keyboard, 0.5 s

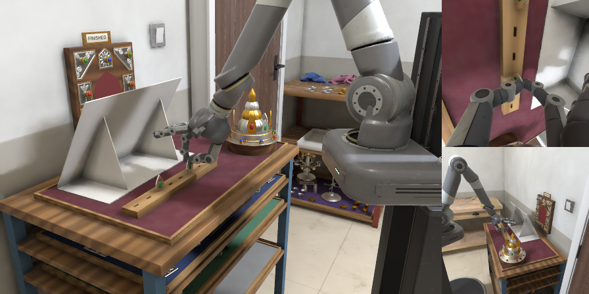R -79 415 1047, -41 88 23, -77 -47 43, 0, tips 0 4 168, 30 126 155, 0 22 180, -30 127 155. Base. Camera 486, 0 34 94, 100 0 0

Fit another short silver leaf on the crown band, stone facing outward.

> d37 r51 w20 e15
